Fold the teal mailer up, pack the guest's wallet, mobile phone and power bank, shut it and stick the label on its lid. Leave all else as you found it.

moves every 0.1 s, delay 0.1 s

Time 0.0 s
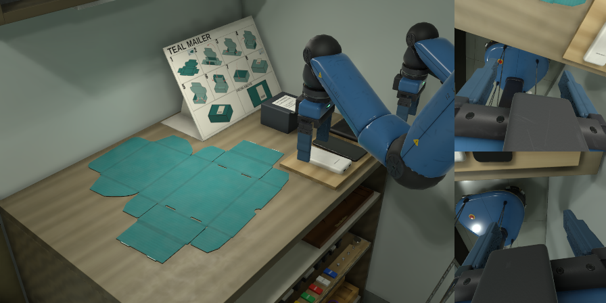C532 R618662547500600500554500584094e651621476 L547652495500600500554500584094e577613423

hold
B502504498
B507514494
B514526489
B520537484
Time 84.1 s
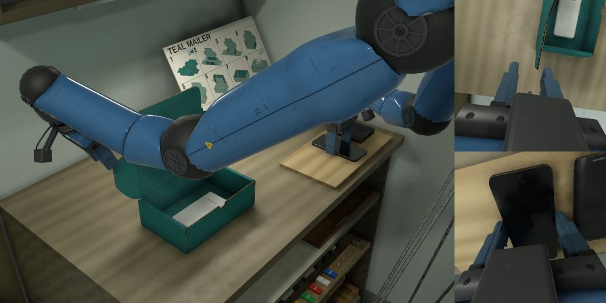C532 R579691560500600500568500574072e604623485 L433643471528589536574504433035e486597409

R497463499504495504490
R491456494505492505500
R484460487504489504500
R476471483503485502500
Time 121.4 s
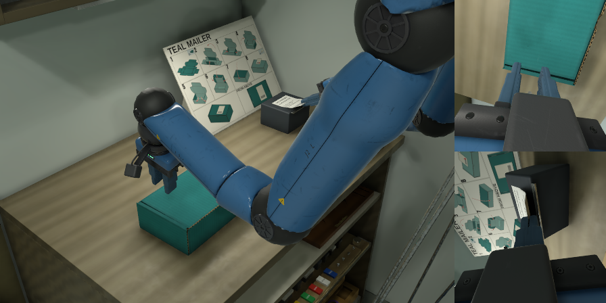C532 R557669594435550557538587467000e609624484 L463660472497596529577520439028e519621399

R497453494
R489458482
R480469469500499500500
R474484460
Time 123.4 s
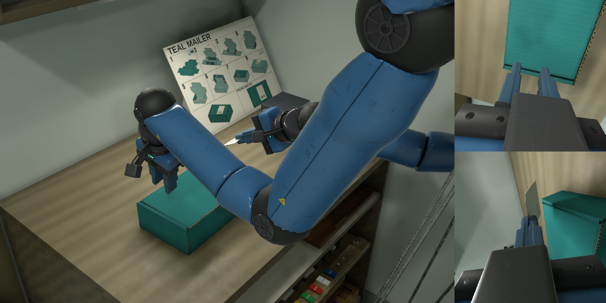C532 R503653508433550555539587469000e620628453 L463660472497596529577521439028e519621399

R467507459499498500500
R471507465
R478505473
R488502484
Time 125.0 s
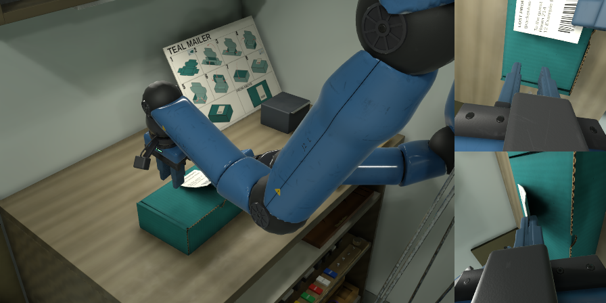C532 R490668488432550554539587469000e608628455 L468661480500597524577515438028e518619404

R503512498 L524512537492500496500
R501507499 L521518532492499495500
R501503499 L514522521493499496500
L507522510495500497500
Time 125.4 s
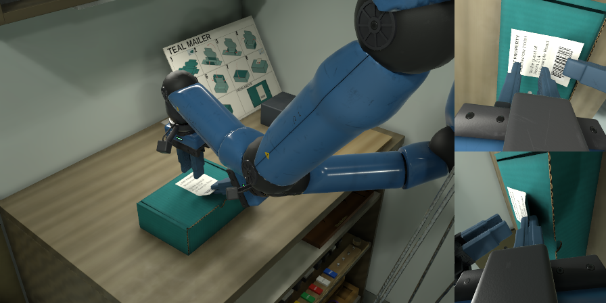C532 R490673487432550554539587469000e609628455 L478669495507599510578501438028e516609421

L502519503497500498500
L501514500498500499500
L501509499
R501499499500500500516 L500506499
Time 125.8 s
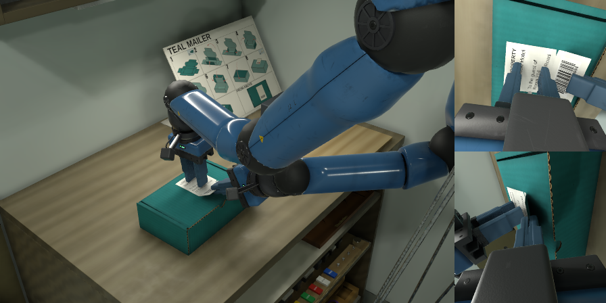C532 R491673487432550554540587469000e609628455 L479675496509599506578497438028e514606424

L500506499
hold
hold
hold
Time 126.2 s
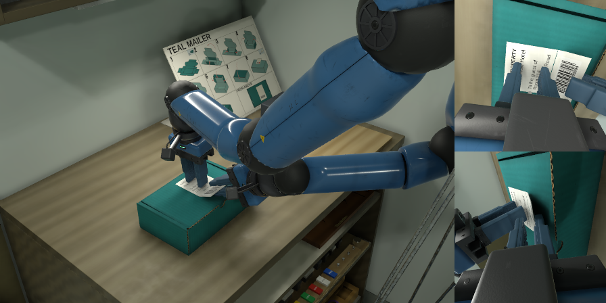C532 R491672487432550554539587469015e609628455 L479675496508599506578497438028e514606425

hold
R502500499
R514496490
R527491482499500499540 L501505499
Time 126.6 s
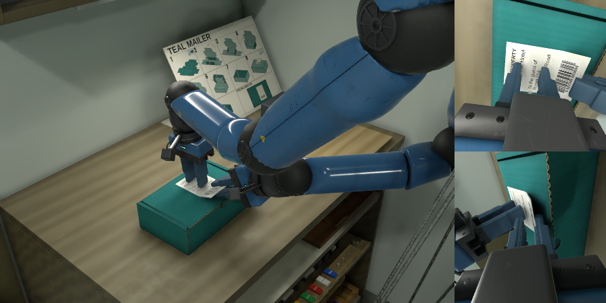C532 R492672486432550554539587469016e610628455 L479675496508599507578498438028e514606424

R535485490497500496540 L502497498
R538481506495500493540 L505489495
R538479518493500491540 L515488489
R536479523492500490540 L524495482
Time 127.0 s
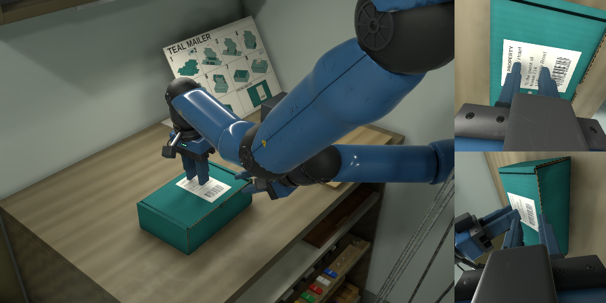C532 R508665484436558551546581464033e624628456 L480672495509599506578497438028e515608423

R535478524492500490540 L519505485
R534479523492501490539 L508511492
R530482521493501491500 L502512498
R522486518495500493500 L500511499
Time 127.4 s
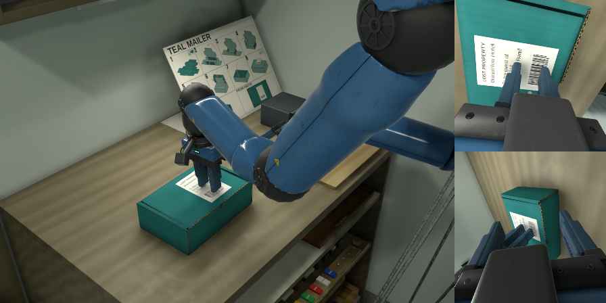C532 R523656494446573542557569455090e632627452 L487675490509599506578497438028e521614416

R512492511498500496500 L500506500
L500506500500500500500
L500506500504500505500
L500506500508500510500
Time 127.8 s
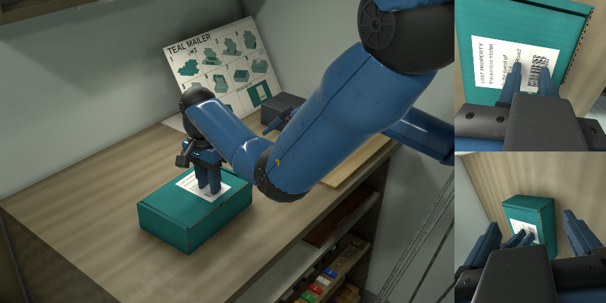C532 R528653497449576540560565453093e632627450 L487676490507599508578499438028e521614416

L500505500506500507500
L500503500503500502500
L500489499503501502500
L498472496505501503540
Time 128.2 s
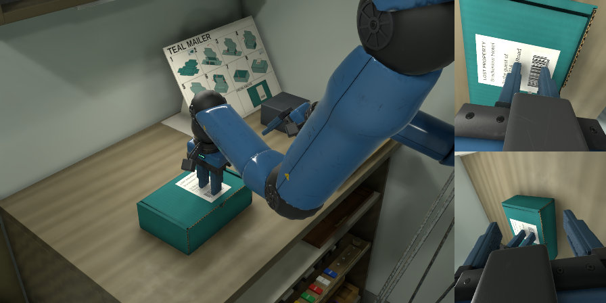C532 R528653497449576540560565453093e631627450 L487675490498599515578511438028e525618411

L493463486507500504540
L487466473507500505540
L483476463507501505540
L479486458507501504540
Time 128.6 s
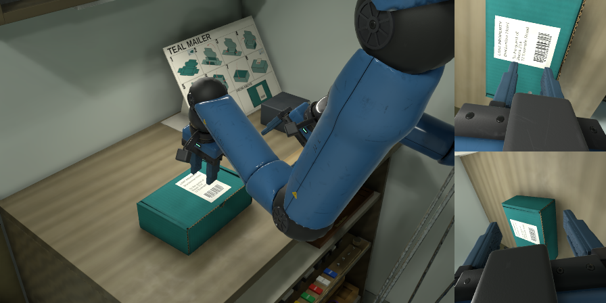C532 R528653498449576540560565453093e631627450 L483661482492596525576522439044e528622402

R500500500 L477491456506501504540
L477492456506501504529
L479492457506500504500
L480491458505500504500
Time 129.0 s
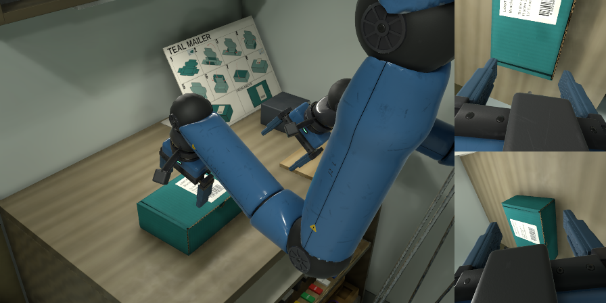C532 R528653498449576540560565453093e632627450 L473656462487593535574533441094e532626388

L482492463505500504500
L486495471504500503500
L492498484
L497499496500500501500
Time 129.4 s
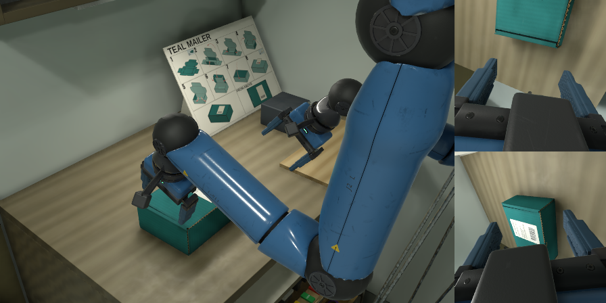C532 R528653497449576540560565453093e632627450 L466654448482589541572540443094e537628379

hold
hold
hold
hold
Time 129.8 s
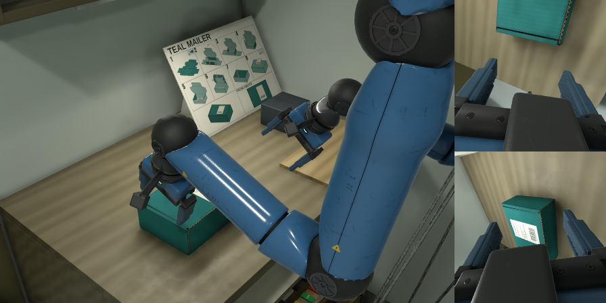C532 R528653498449576540560565453093e632627450 L466653448482589541572541443094e537628379

hold
hold
hold
hold
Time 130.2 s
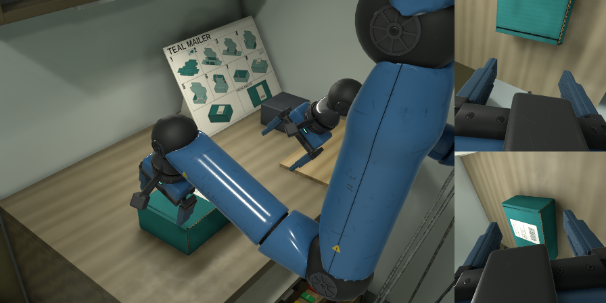C532 R528653497449576540560565453093e632627450 L466653448482589541572541443094e537628379

hold
hold
hold
hold
